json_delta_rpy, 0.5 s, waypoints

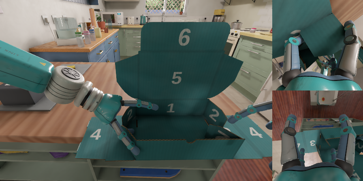R 324 -272 936, -1 20 -98, 70 71 14, 126, tips 0 -73 123, 73 0 123, 0 73 123, -72 0 123. L 424 -4 882, 0 -81 -59, 100 1 -1, 126, tips 0 82 118, 36 0 123, 0 -88 114, -73 0 123. Base. Head 0 31. Camera 166 0 1151, 85 0 -52, 0 -100 0

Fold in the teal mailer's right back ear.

{"right": {"position": {"x": 12.1, "y": 19.9, "z": -54.1}, "rotation": {"roll": -0.5, "pitch": 0.0, "yaw": -0.2}, "thumb": {"thumb_x": 0.0, "thumb_y": 0.0, "thumb_z": -0.2}, "index": {"index_x": -0.2, "index_y": 0.0, "index_z": 0.4}, "middle": {"middle_x": 0.0, "middle_y": 0.1, "middle_z": -0.1}, "ring": {"ring_x": -0.1, "ring_y": 0.0, "ring_z": -0.1}}, "left": {"position": {"x": -0.9, "y": -0.2, "z": -5.4}, "rotation": {"roll": -0.5, "pitch": -0.1, "yaw": 0.3}, "thumb": {"thumb_x": -1.0, "thumb_y": -2.5, "thumb_z": 1.3}, "index": {"index_x": 16.8, "index_y": 0.0, "index_z": -0.1}, "middle": {"middle_x": 0.0, "middle_y": 9.6, "middle_z": 5.8}, "ring": {"ring_x": -0.2, "ring_y": 0.0, "ring_z": 0.1}}, "base": {"forward": -0.7, "left": -0.1, "turn_left": 0.0}}
